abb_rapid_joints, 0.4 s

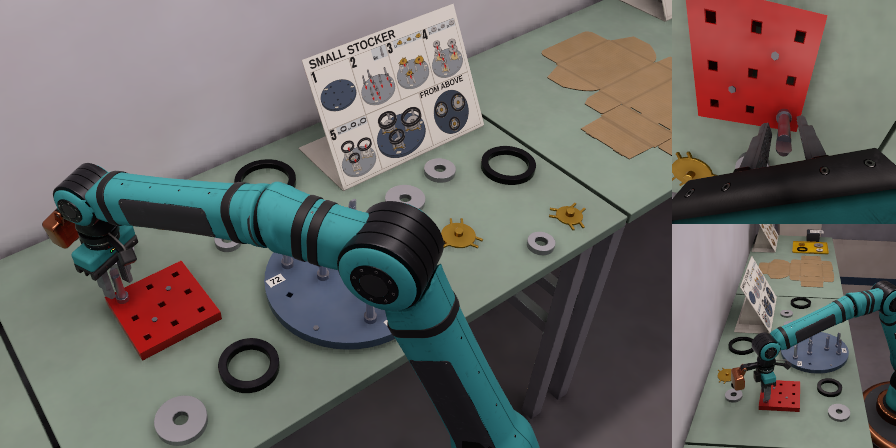R joints -51 21 82 0 77 6, 570 623 867, 0 0 -100, -70 71 0, 36. Camera -428 429 1899, 70 -16 -69, -24 -97 -2
MoveAbsJ [-50.7,21.2,82.2,-0.1,76.6,6.0], vmax, fine, tool0;
g_MoveTo 36.3;

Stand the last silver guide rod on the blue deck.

MoveAbsJ [-50.8,21.2,82.2,-0.1,76.7,6.0], vmax, fine, tool0;
g_MoveTo 0.3;
